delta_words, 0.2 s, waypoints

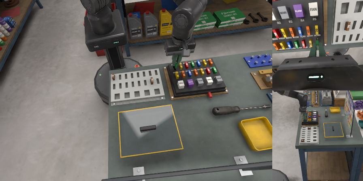R 136 512 445, 0 100 0, -100 0 -9, 8. Base. Camera 588, -8 86 51, 100 9 0

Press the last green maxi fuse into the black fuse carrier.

R left 1 down 1 tipaway 0 close 8 B501501500
